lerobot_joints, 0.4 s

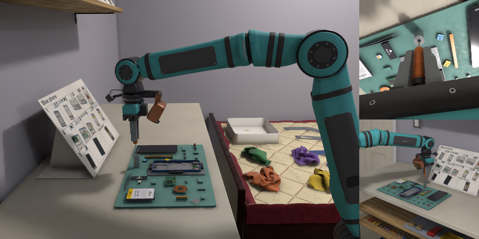R joints 12 13 88 0 79 168, 773 -151 920, 0 0 -100, 0 -100 0, 15. Base. Camera 538 821 1274, 8 -95 -29, -100 -8 -1
{"j1.pos": 12.0, "j2.pos": 13.0, "j3.pos": 88.2, "j4.pos": 0.0, "j5.pos": 78.6, "j6.pos": 168.3, "grip.pos": 14, "forward.pos": 0.0, "left.pos": 0.0, "turn_left.pos": 0.0}

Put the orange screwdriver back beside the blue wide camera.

{"j1.pos": 12.0, "j2.pos": 13.4, "j3.pos": 90.7, "j4.pos": 0.0, "j5.pos": 75.7, "j6.pos": 168.2, "grip.pos": 0, "forward.pos": 0.0, "left.pos": 0.1, "turn_left.pos": 0.0}
